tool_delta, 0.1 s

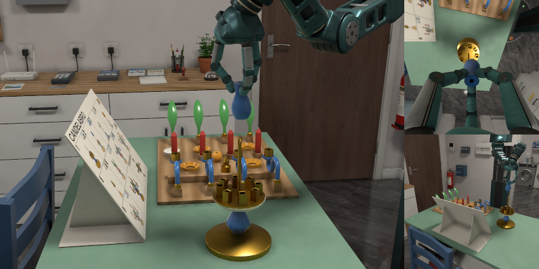R 76 214 925, 4 100 3, 96 -3 -27, 17, tips 0 -16 151, 15 9 151, -15 9 151. Base. Camera 571, 0 32 95, 100 1 0

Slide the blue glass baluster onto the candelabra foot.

R486504520503495498485t500522487i471485480m530484479 B500500500
